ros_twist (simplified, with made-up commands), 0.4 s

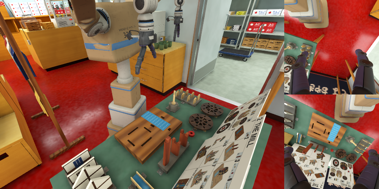R 319 -304 363, 0 0 -100, 0 100 0, 126, tips 0 -102 126, 0 102 129. L 318 316 364, 0 0 -100, -1 100 0, 126, tips 0 75 146, 0 -74 147. Base. Camera 539 -845 597, -35 76 -55, 92 40 -4

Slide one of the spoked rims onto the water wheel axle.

right_twist: {linear: {x: 0.001, y: -0.001, z: -0.001}, angular: {x: 0.00, y: 0.00, z: 0.00}}
right_gripper: {position: 0.126}
right_thumb: {thumb_x: 0.000, thumb_y: 0.000, thumb_z: 0.000}
right_index: {index_x: 0.000, index_y: 0.000, index_z: 0.000}
left_twist: {linear: {x: 0.001, y: 0.000, z: -0.001}, angular: {x: 0.00, y: 0.00, z: 0.00}}
left_gripper: {position: 0.126}
left_thumb: {thumb_x: 0.000, thumb_y: 0.000, thumb_z: 0.000}
left_index: {index_x: 0.000, index_y: 0.000, index_z: 0.000}
cmd_vel: {linear: {x: 0.034, y: -0.152}, angular: {z: 0.621}}
